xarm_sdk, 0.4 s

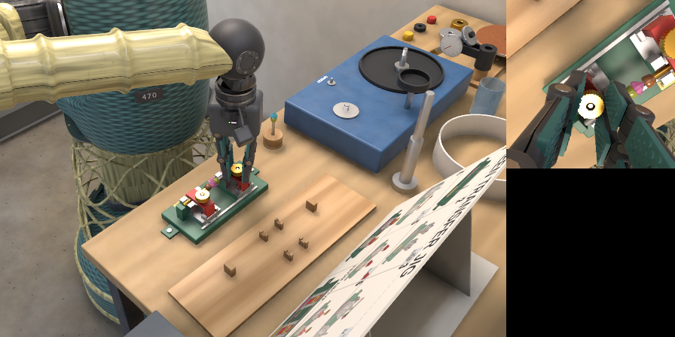R 496 100 74, -1 1 -100, -45 -89 0, 21. Camera 1137 -105 697, -68 25 -68, 34 94 1
arm.set_servo_cartesian([496.1, 100.1, 73.9, -179.8, 0.4, -26.8])
arm.set_gripper_position(157)

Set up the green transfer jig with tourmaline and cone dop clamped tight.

arm.set_servo_cartesian([496.9, 99.1, 73.8, -180.3, -0.1, -77.0])
arm.set_gripper_position(86)
